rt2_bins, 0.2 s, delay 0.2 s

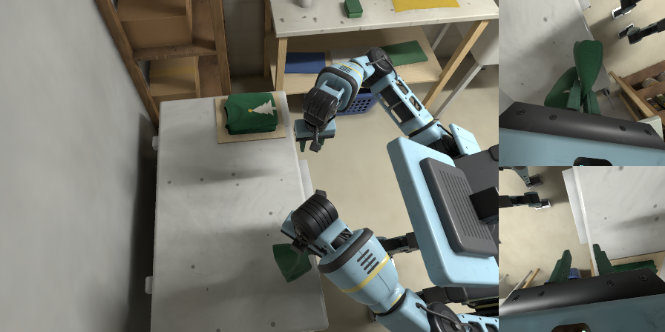R 469 -313 1030, -2 1 -100, 100 1 -2, 41. L 553 9 1089, 0 0 -100, -76 65 0, 7. Base. Camera 684 229 1940, -2 -48 -88, -100 9 -3

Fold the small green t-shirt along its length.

0 128 128 128 128 128 128 159 128 128 128 128 128 175 237 128 128 128
